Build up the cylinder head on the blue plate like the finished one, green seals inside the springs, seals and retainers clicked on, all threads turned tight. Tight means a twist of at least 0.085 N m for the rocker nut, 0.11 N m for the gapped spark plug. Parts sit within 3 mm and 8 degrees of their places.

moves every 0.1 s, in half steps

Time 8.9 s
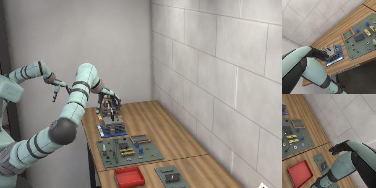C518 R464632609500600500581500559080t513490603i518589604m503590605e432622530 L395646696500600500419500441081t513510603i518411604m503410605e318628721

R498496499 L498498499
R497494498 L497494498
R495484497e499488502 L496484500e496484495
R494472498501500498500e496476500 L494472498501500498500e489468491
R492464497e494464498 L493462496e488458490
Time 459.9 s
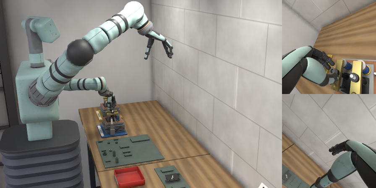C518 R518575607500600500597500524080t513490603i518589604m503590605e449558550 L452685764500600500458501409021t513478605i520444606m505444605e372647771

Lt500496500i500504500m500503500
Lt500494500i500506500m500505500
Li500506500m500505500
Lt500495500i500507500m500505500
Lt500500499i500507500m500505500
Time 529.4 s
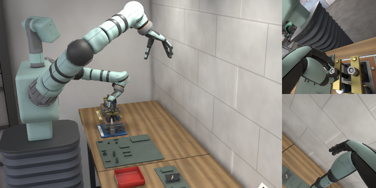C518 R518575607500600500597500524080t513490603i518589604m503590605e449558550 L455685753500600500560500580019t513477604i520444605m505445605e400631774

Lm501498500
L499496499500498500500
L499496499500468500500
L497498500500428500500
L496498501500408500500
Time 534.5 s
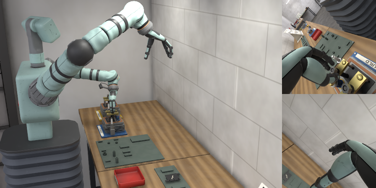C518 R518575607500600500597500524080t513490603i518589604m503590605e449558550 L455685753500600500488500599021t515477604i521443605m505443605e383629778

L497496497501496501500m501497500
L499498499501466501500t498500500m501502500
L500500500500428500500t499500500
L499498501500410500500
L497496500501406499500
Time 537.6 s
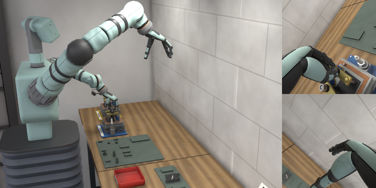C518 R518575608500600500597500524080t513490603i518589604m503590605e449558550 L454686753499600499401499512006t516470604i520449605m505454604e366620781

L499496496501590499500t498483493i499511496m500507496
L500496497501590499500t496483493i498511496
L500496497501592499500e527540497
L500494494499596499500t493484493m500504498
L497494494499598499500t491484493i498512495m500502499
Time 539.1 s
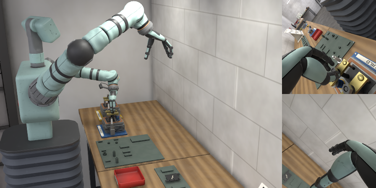C518 R518575607500600500597500524080t513490603i518589604m503590605e449558550 L455685753500600499488501599019t518476604i520443606m505446604e384628779

Lt495502500m501492502
Lm500500501
Lt498500500
Lm500503500
hold
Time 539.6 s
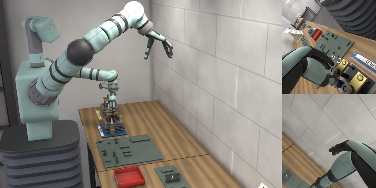C518 R518575607500600500597500524080t513490603i518589604m503590605e449558550 L455685753500600500488500599021t513478604i520443606m505443605e384628779

hold
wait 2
L496496498
hold
hold
L499486499
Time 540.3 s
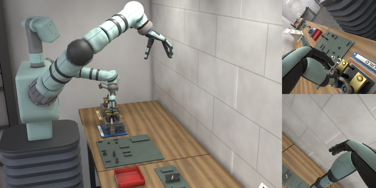C518 R518575607500600500597500524080t513490603i518589604m503590605e449558550 L455685753500600500488500599021t513478604i520443606m505444605e384628779

L499474499
L499470499
L497472497
L497482497
hold
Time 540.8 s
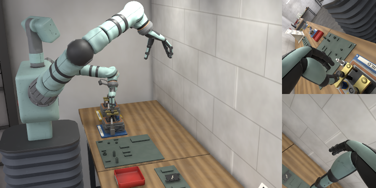C518 R518575607500600500597500524080t513490603i518589604m503590605e449558550 L455679753500600500488500599021t513478604i520443606m505444605e383624780

hold
L497484506500492500500t500504501i500497500m500497500
L493468513501484501500t500509501i500491500m500491500
L489450521501476501500t500514500i500486500m500486500
L488434525500468500500t500516500i500484500m500484500
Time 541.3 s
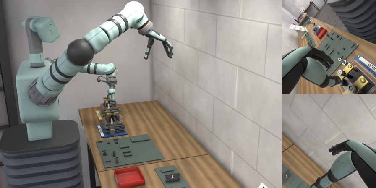C518 R518575607500600500597500524080t513490603i518589604m503590605e449558550 L454673756500600500477499597037t513485605i520436606m505436605e380619781

L486428529500464500500
L486428529500464500500
L491444522500472500500
L494462514500482500500
L496480507500490500500
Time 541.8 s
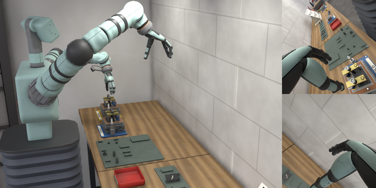C518 R518575607500600500597500524080t513490603i518589604m503590605e449558550 L451658763500600501451499587059t513497605i520425606m505425605e371605782

hold
hold
hold
hold
hold
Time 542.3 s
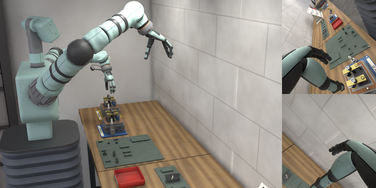C518 R518575607500600500597500524080t513490603i518589604m503590605e449558550 L451657763500600500449499586060t513497605i520425606m505425605e370604781

hold
hold
hold
hold
hold
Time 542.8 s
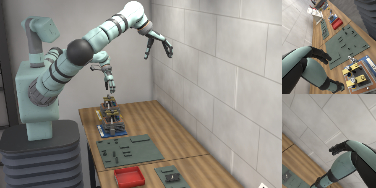C518 R518575607500600500597500524080t513490603i518589604m503590605e449558550 L451657763500600500449499586060t513497605i520425606m505425605e370604781

done
